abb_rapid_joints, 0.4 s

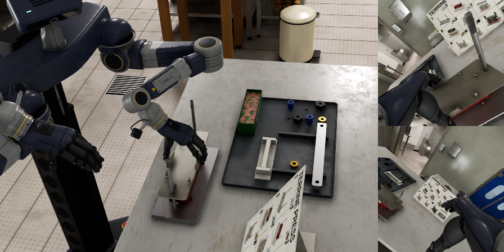R joints 83 97 -28 99 108 -100 7, 371 -326 391, 18 8 -98, 91 38 20, 96, tips 15 -12 123, 21 106 124, 4 106 125, -13 107 122, -28 104 102. L joints 15 91 -91 117 53 -106 112, 412 34 106, 7 2 -100, -96 -26 -7, 96, tips 15 12 123, 21 -105 124, 4 -106 125, -13 -106 122, -27 -101 104. Torso joints 586. Base. Camera 1066 -862 1151, -44 63 -64, 86 50 -10
T_ROB_R: MoveAbsJ [82.8,96.5,-28.2,98.8,108.0,-100.1,7.0], vmax, fine, tool0;
T_ROB_R: g_MoveTo 96.0;
T_ROB_R: Set_thumb [14.9,-12.0,123.1];
T_ROB_R: Set_index [21.1,105.6,124.2];
T_ROB_R: Set_middle [4.0,106.3,125.3];
T_ROB_R: Set_ring [-12.5,106.7,121.6];
T_ROB_R: Set_little [-28.1,104.4,102.2];
T_ROB_L: MoveAbsJ [14.8,90.7,-90.8,116.9,52.6,-106.4,111.8], vmax, fine, tool0;
T_ROB_L: g_MoveTo 96.0;
T_ROB_L: Set_thumb [15.2,12.0,123.0];
T_ROB_L: Set_index [21.0,-104.9,124.5];
T_ROB_L: Set_middle [3.8,-106.3,125.3];
T_ROB_L: Set_ring [-12.9,-106.3,121.8];
T_ROB_L: Set_little [-27.3,-101.4,103.8];
Set_torso [586.0];
Set_base [0.0,0.0,0.0];

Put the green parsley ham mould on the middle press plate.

T_ROB_R: MoveAbsJ [82.7,96.6,-28.3,98.8,108.0,-100.1,7.0], vmax, fine, tool0;
T_ROB_L: MoveAbsJ [20.4,103.2,-88.5,110.7,62.8,-97.2,103.7], vmax, fine, tool0;
T_ROB_L: g_MoveTo 88.3;
T_ROB_L: Set_thumb [15.3,4.0,124.7];
T_ROB_L: Set_index [21.0,-99.4,125.3];
T_ROB_L: Set_middle [3.9,-100.5,125.3];
T_ROB_L: Set_ring [-12.8,-100.7,121.9];
T_ROB_L: Set_little [-28.3,-99.6,104.7];
Set_base [0.1,-0.1,0.0];
